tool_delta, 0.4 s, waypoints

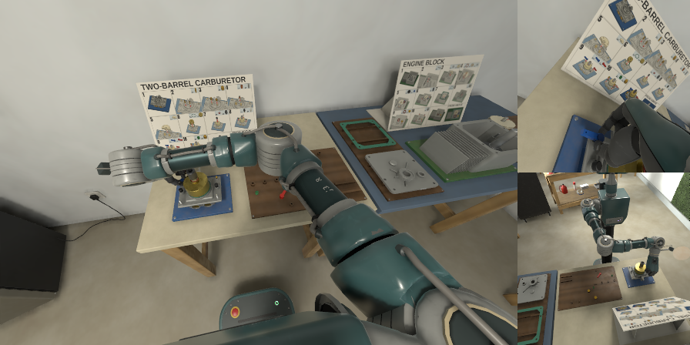R -263 480 342, 9 100 1, 7 -2 100, 3, tips 15 34 124, 16 59 126, 6 45 63, -10 43 56, -22 42 51. Base. Head -10 52. Camera 547, 0 79 61, 100 0 0

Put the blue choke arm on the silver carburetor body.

R500500500500500501503t500497500i500502500m500500500r500500500l501499501 B500500500
